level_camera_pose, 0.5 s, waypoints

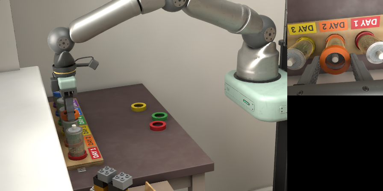R -251 538 1300, 0 100 0, 27 0 -96, 54. Camera 659, -2 36 93, 100 5 0
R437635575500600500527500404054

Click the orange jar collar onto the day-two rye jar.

R437639575500600500527500404046
